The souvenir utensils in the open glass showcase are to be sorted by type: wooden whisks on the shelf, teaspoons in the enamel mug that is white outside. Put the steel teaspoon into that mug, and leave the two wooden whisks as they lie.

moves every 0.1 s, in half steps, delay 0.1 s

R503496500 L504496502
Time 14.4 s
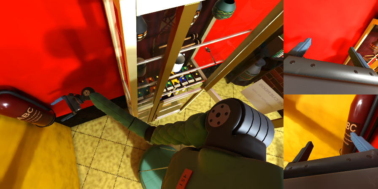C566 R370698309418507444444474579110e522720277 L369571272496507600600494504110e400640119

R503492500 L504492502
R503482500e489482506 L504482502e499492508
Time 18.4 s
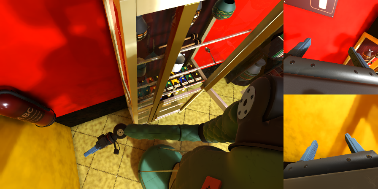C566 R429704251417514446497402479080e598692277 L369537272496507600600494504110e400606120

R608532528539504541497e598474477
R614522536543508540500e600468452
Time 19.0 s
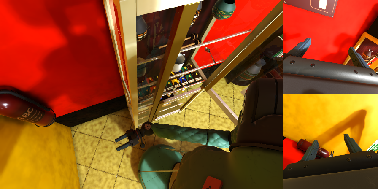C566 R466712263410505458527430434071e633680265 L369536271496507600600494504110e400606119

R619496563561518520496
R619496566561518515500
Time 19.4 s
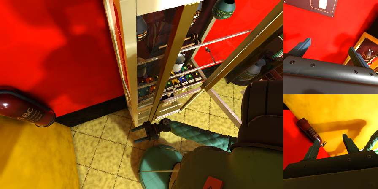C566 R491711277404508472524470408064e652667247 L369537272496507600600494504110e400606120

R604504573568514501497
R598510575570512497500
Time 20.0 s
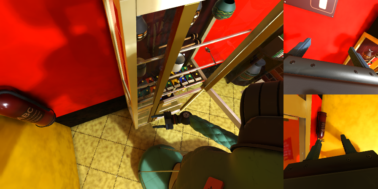C566 R519715298403524493515536408057e663652230 L369537271496507600600494504110e400606120

R562540566567498474497e507490496
R559538563564498471500e511490501
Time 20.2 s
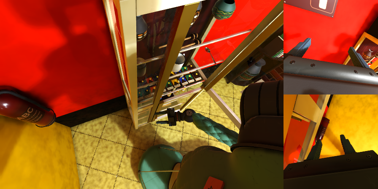C566 R528721307406534502521561424051e664650229 L369537272496507600600494504110e400606120

R559534560559498467497e514488501
R560524554552500465500
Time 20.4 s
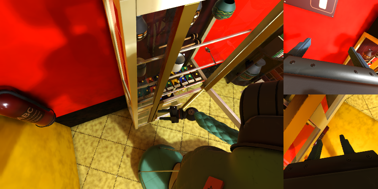C566 R534725314410543510529575440048e666649229 L369537272496507600600494504110e400606120

R562518550549502462496e506484482
R566508546544504462500e488490453
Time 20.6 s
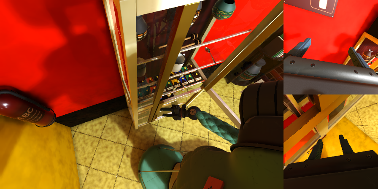C566 R540727319417552519540580455044e667647229 L369537272496507600600494504110e400606120

R570498544538506461497e463500427
R575490544534508457500e442508408
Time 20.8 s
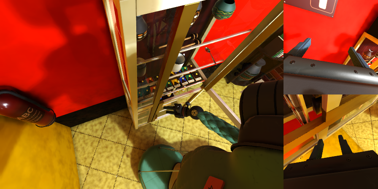C566 R547728324425559529551580467041e667645225 L369537272496507600600494504110e400606120

R580480543530508455497e431512406
R590472547527510454500e442508423
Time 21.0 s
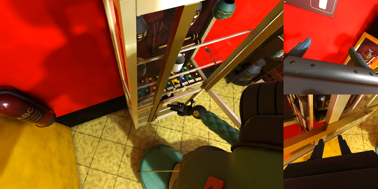C566 R555727329436566538562574475038e663645217 L369537271496507600600494504110e400606120

R598464554524510454496e472498456
R601454560523508458500e507486489
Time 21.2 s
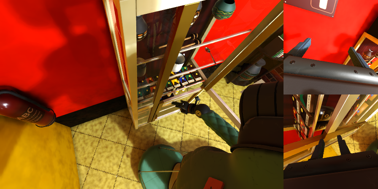C566 R565723334449572547573565480034e658645208 L369537271496507600600494504110e400606120

R606444566525508458500e506486492
R604438567527506460500e494496487
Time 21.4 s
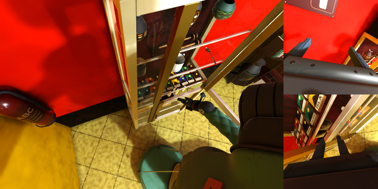C566 R576718340461575554582554484034e659643208 L369537271496507600600494504110e400606120

R597432565528504464500e488500482
R592424562529502466500e489498483
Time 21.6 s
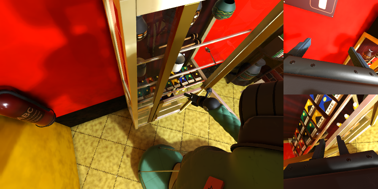C566 R586711348473573562589544487034e660642207 L369536272496507600600494504110e400606120

R587414556533500468500e499488486
R582406547534500469500e511476486
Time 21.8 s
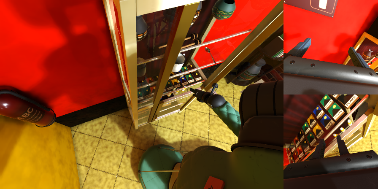C566 R596703354482569570594534492034e660641205 L369537272496507600600494504110e400606120

R570404535535498474500e512470480
R563400526535496476500e518460478
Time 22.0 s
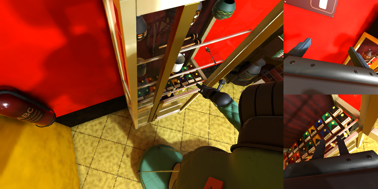C566 R604693358488561578597524496034e662637204 L369537271496507600600494504110e400606120

R551400518534496482500e522452479
R539408512533496486500e520454481
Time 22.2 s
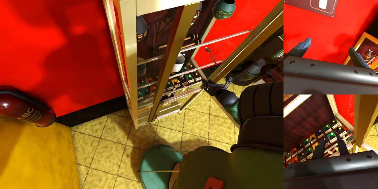C566 R610682361491552585599516501034e665632202 L369537272496507600600494504110e400606120

R527414511530496489500e512468483
R521418516529496492500e505480488
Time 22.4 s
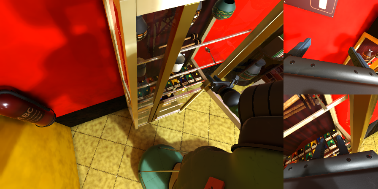C566 R613672362492542590599511504034e668627200 L369537272496507600600494504110e400606120

R513426523528496493500e496498495
R506438529525496495500
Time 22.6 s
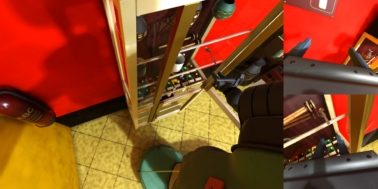C566 R615664364492533594600507507034e669624199 L369537271496507600600494504110e400606120

R501448536522498495500
R495456541520498496500
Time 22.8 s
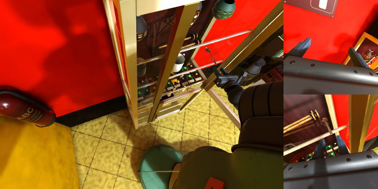C566 R615658367491525596600504509034e668625199 L369537272496507600600494504110e400606120

R491464543516500497500
R490474544512500498500
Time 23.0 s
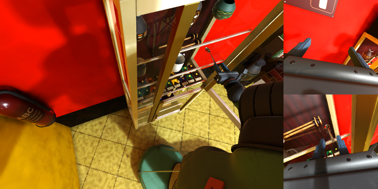C566 R614653371490519598600502509034e666630201 L369537272496507600600494504110e400606120

R492482538509500498500
R495490525506502498500
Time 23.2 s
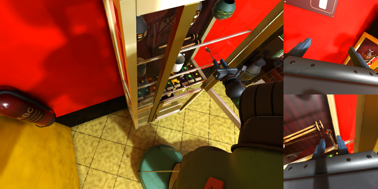C566 R612651376491515598600501509034e665634205 L369537272496507600600494504110e400606120

R497494513
R499496506
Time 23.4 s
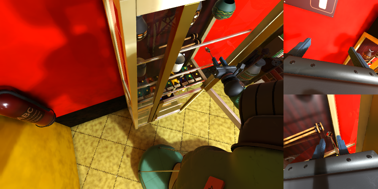C566 R612650378492513599600500509034e664637208 L369537272496507600600494504110e400606120

hold
hold
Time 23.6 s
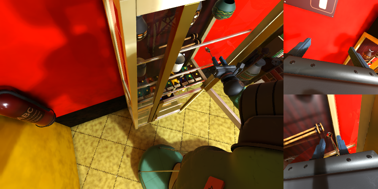C566 R611650378492513599600500508034e664638208 L369537271496507600600494504110e400606120

hold
hold
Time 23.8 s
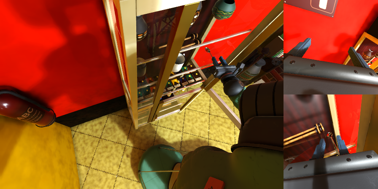C566 R611649378492513599600500508034e664638208 L369537271496507600600494504110e400606120

hold
R507502502
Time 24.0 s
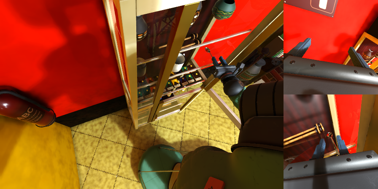C566 R611650379492513599600500508034e664638209 L369537272496507600600494504110e400606120

hold
hold
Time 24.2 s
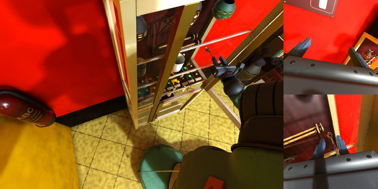C566 R612650379492513599600500508034e664638208 L369537272496507600600494504110e400606120

hold
R505506503493506501497
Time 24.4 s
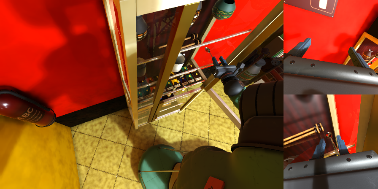C566 R612650379492513599600500508034e664638208 L369537272496507600600494504110e400606120

R507512505486510501500
R511518507479514499500e546478547
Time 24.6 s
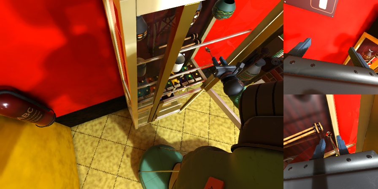C566 R612651379494516598600500506034e665637209 L369537271496507600600494504110e400606120

R511524507473514499500e543484553
R508528506470512501500e532494551
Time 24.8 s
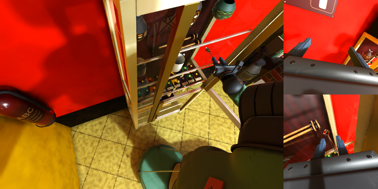C566 R613653379499524597600500501031e670635213 L369537272496507600600494504110e400606120

R507528505473510502500e519504542
R504522502480506501500e503510526
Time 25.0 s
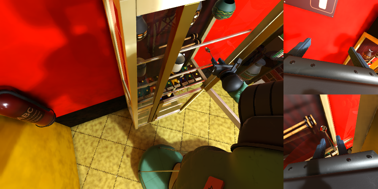C566 R613656380503534594600501497031e673634218 L369536272496507600600494504110e400606120

R503514500489502499500e495514512
Re494510505
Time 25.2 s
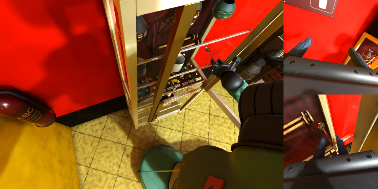C566 R614658380505540591600500495031e674635221 L369537272496507600600494504110e400606120

R504506499498500501500
R504504499498500501469
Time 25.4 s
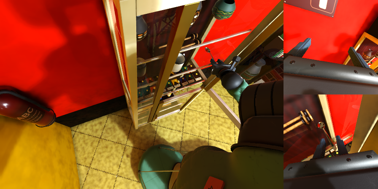C566 R614658380505540591600499495031e673636221 L369537271496507600600494504110e400606120

hold
hold
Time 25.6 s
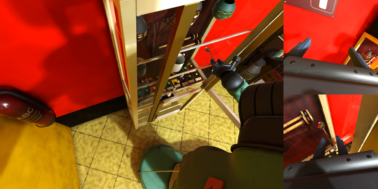C566 R614658380505540591600499495031e673635221 L369537271496507600600494504110e400606120

hold
R496506501498500504500
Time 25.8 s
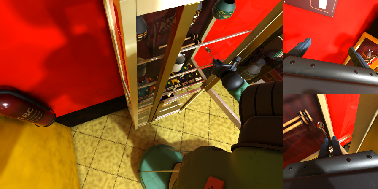C566 R614658380506540591600499494003e673635221 L369536272496507600600494504110e400606120

hold
Re509496511
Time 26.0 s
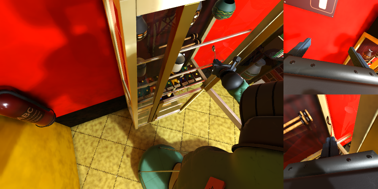C566 R614658380506541591600500494002e673636221 L369537271496507600600494504110e400606120

Re525478518
Re536466525
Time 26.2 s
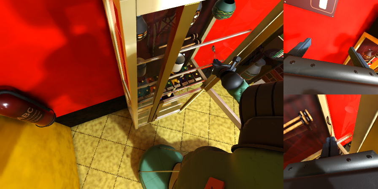C566 R614658380505541591600500494002e674635221 L369537271496507600600494504110e400606120

Re536466528
R501500502501500502500
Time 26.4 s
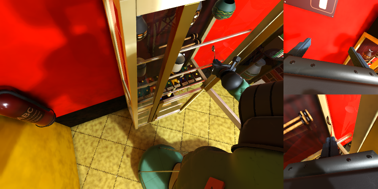C566 R614658380505541591600500494002e677632223 L369537272496507600600494504110e400606120

R501494502506500501500e485516491
R501488502513502500500e448552465
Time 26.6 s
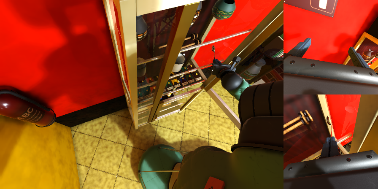C566 R614658380505540591600500494002e679630225 L369537272496507600600494504110e400606120

R502482499520504499500e421572451
R502482499523506499500e411576451
